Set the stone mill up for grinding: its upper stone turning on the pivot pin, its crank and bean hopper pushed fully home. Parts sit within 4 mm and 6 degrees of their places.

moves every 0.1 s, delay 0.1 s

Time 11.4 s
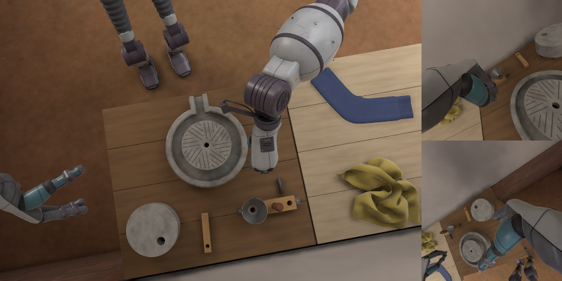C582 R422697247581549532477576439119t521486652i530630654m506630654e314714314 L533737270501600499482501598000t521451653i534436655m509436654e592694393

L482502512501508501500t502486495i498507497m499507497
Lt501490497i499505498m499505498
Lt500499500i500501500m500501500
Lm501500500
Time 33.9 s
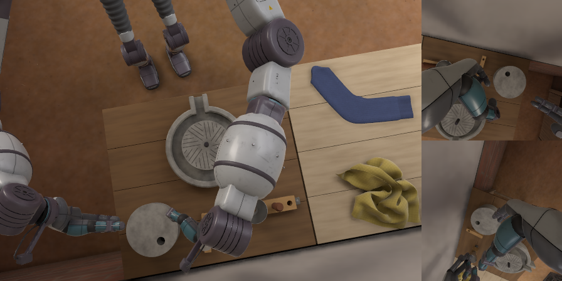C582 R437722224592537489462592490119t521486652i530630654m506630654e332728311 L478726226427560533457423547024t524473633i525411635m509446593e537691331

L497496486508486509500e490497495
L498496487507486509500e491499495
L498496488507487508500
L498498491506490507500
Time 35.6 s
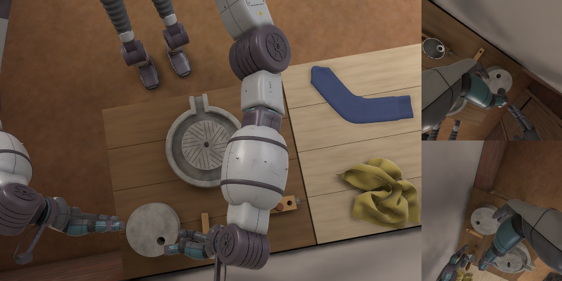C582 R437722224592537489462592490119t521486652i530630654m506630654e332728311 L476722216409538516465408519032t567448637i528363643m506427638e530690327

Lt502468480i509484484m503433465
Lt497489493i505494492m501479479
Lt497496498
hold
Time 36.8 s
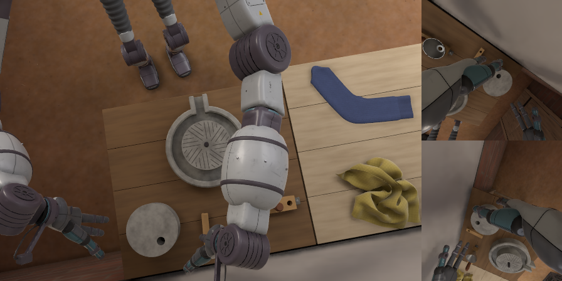C582 R437722224592537489462592490068t595595615i546677619m508689627e332728311 L476722216409538516465408519059t589392607i547320615m508306621e530690327

Rt496507495
R501503500500500498500 L499503501500500501500
R504512499499500495500 L494511503501501505500
R507523498499500493500 L489522505501501508500
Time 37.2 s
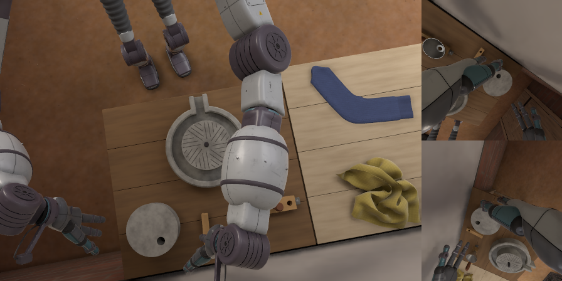C582 R437722224593536489463592490059t589607607i547680615m508694621e332729312 L476722216409538516465408519059t589392607i547320615m508306621e530691327

R507530497499499492500 L488530505501501508500
R506532498499499493500 L490532504501501507500
R504533499500500495500 L493532503501500506500
R503530500500500496500 L495531502501500504500
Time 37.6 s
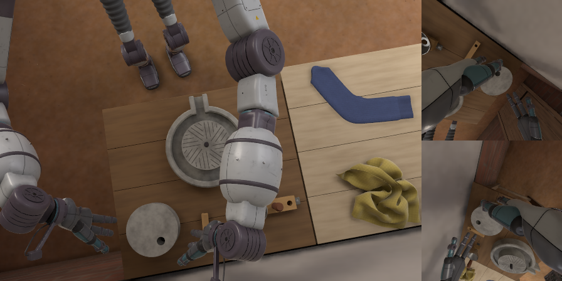C582 R441733223596526491473596489059t588608607i547680615m508694621e333736318 L471733218406527518476405518059t589392607i547320615m508306621e527699329

R502525500 L497526501501500503500
R501518500500501498500 L498519500
R500510500 L500510500
R500503500500500500500 L500502500500500500500
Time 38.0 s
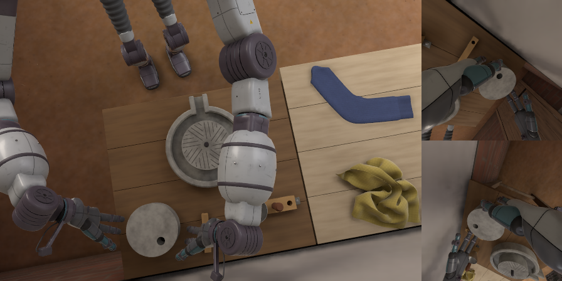C582 R442743223597522491477597489059t588608607i547680615m508694621e334741322 L469744219404522518481403517059t589392607i547320615m508306621e524704329

hold
L500500500
hold
hold
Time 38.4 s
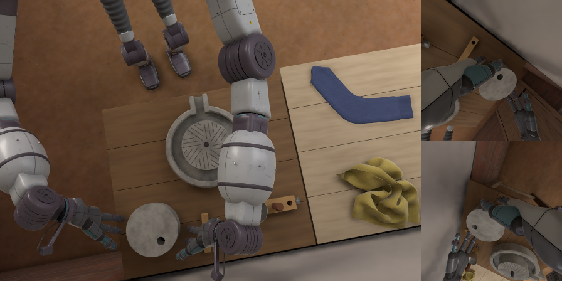C582 R442744223597522491477597489059t588608607i547680615m508694621e334741322 L470744219404522518481403517059t589392607i547320615m508306621e523704329

R507507499500500498500i500496505m500496505 L494507500500500502500i499503504m500504505
R514513498499500496500i499492509m500492510 L487513501500500504500i499507509m500508510
R519512498500500495500i498489512m500488513 L482512502501501505500i498511512m500512514
R518502497499500495500i499493507m500493507 L483503502501501505500i498512512m500507507
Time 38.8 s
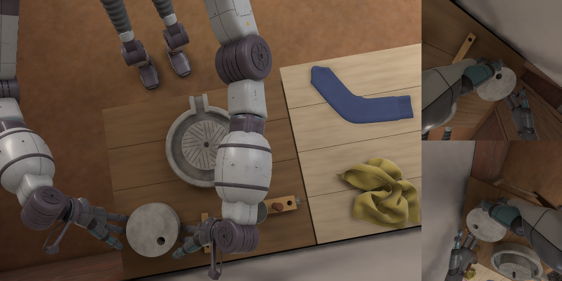C582 R445747223598518491481597488053t588608607i546674622m508688628e336743323 L466748219404519519484403517054t589392607i546324621m508311627e522706329

R520496498499499493500i500497504m501500500 L481495503501501507500i499500500m501500500e495503499
R524495498499498489500t498501500i500493508m502495505 L475494504502502511500t498498499i500503504m501504504
R526496498498497485500t496503499i499486514m502488513 L473494504503503513500t496497499i499510511m502511512
R527495497498496483500t494504498i498481520m502481521 L472495504503503515500t494495498i498516518m502519521
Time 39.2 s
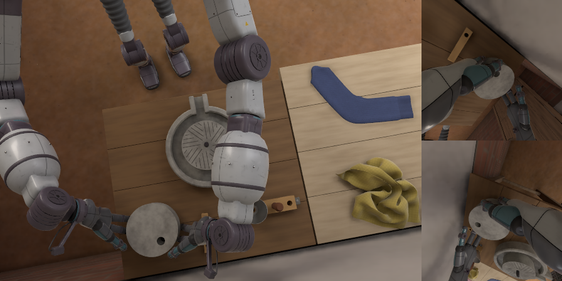C582 R449746222598518489481598489060t587609606i546682613m506696618e339745322 L463746219403517518486402516061t587391607i547317611m506303616e521706329

R527489498t494505498m502480522 L474489504t494495498m502520523
R526481500t495504498 L475480505t495496498
R525470501t496503499 L476469505502505516500t496498499
R523458503 L475457507
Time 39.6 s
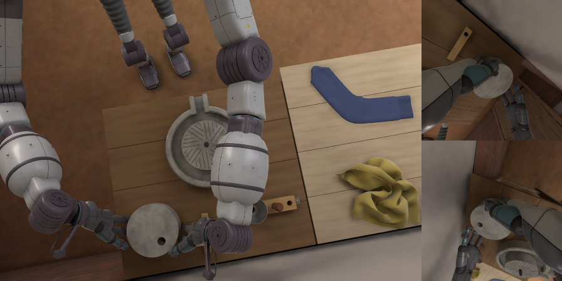C582 R450745220598518488481598491056t581614604i544684611m504698615e340744320 L463745218403517516485402514058t581386604i545315609m504301613e522707330

R522447506 L474448509t498499499
R522444508496494483500t499500499 L474444511500504516500
R526446512496490483500 L479446517500500516500e511509509
R531453519497485483500t499500500 L484453526500496516500
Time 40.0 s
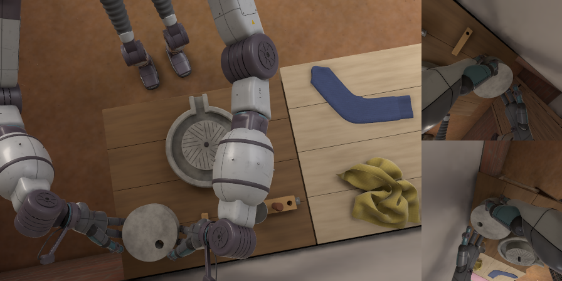C582 R450728221598517489482598490056t578615603i544684610m505698614e341740316 L462729219403518515484402514057t578385603i545315608m504300612e525703330

R537465526497481483500 L490467535499492516500
R539476531497479483500 L493478540498490517500
R540485534498478483500i499478524 L492485541498489517500
R538487535499477483500 L491486540498489517500
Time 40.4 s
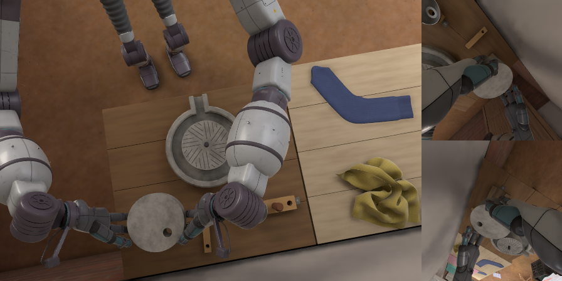C582 R456720229598517509485598487056t578615604i545684610m505698614e343735311 L469721230402519495481403512057t578385603i545315608m503300612e543711343

R538488535499477483500 L490486538497489516500
R538489536500477483500 L489488538496489516500
R538489537501477483500 L490487537495489516500
R538488539502477484500 L490487536494489516500
